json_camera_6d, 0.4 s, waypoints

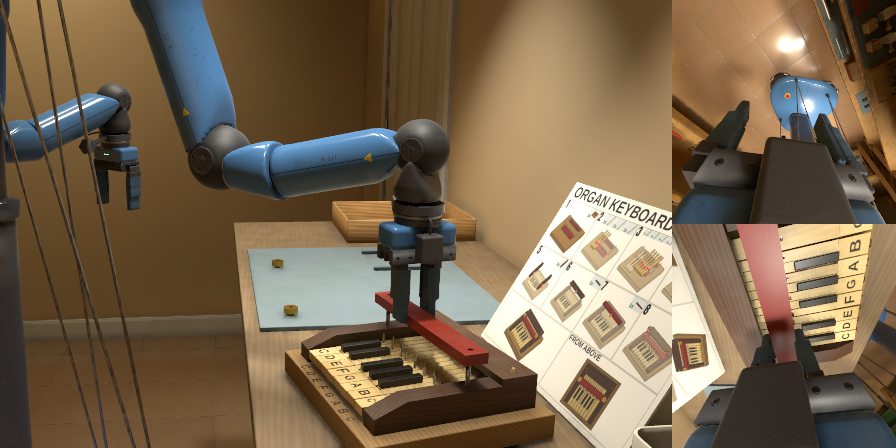R 107 119 1019, -2 98 21, -93 6 -36, 31. L -487 -51 1660, -2 98 21, 82 14 -56, 94. Base. Camera 1300, 2 -98 -21
{"right": {"position": [0.107, 0.119, 1.019], "rotation": [0.364, 0.203, -0.909, -0.931, 0.057, -0.360], "gripper": 0.031}, "left": {"position": [-0.487, -0.051, 1.660], "rotation": [0.576, -0.162, 0.801, 0.817, 0.140, -0.559], "gripper": 0.094}, "base": [0.000, 0.000, 0.000]}

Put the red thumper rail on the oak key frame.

{"right": {"position": [0.106, 0.124, 1.021], "rotation": [0.364, 0.202, -0.909, -0.931, 0.058, -0.360], "gripper": 0.000}, "left": {"position": [-0.487, -0.051, 1.660], "rotation": [0.576, -0.163, 0.801, 0.817, 0.140, -0.559], "gripper": 0.094}, "base": [0.000, 0.000, 0.000]}
